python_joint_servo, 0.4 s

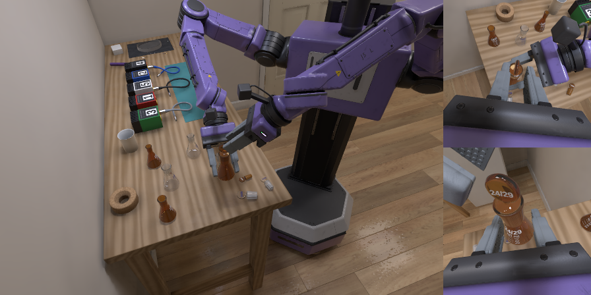R joints 148 59 23 122 77 12 25, 558 -191 125, 66 52 -55, 62 -79 0, 47. L joints 146 -14 32 74 46 -46 129, 549 -174 223, 19 -68 -71, -96 -28 0, 26. Torso joints 631. Camera 958 33 647, -63 -36 -69, -45 89 -6
right.servo_j([2.586, 1.038, 0.400, 2.138, 1.351, 0.213, 0.438])
right.gripper.move(0.047)
left.servo_j([2.540, -0.253, 0.560, 1.293, 0.808, -0.799, 2.249])
left.gripper.move(0.026)
torso.move(0.631)

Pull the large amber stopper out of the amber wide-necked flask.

right.servo_j([2.589, 1.039, 0.398, 2.139, 1.355, 0.213, 0.434])
right.gripper.move(0.038)
left.servo_j([2.468, -0.261, 0.610, 1.257, 0.687, -0.721, 2.296])
